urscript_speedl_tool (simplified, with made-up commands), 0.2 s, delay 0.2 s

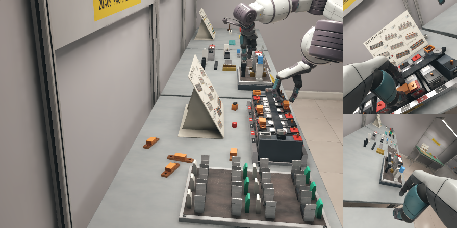R 383 433 1986, 0 100 0, 54 0 84, 25, tips 21 26 153, 22 89 154, 8 54 93. L 490 534 1613, -1 100 -1, 99 1 -13, 24, tips 21 -35 153, 34 -79 155, 9 -80 154. Base. Camera 660, 0 35 94, 100 0 0

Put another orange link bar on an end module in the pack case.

right: speedl(in_tool([0.000, 0.000, 0.000, 0.00, 0.00, 0.00]), a=5)
right: rq_move(202)
right: set_thumb([0.000, 0.000, 0.000])
right: set_index([0.000, 0.000, 0.000])
right: set_middle([0.000, 0.000, 0.000])
left: speedl(in_tool([-0.165, -0.163, -0.038, 0.01, 0.00, 0.12]), a=5)
left: rq_move(161)
left: set_thumb([0.000, 0.010, 0.000])
left: set_index([0.000, -0.015, 0.000])
left: set_middle([0.000, -0.010, 0.000])
set_base([0.000, 0.000, 0.00])
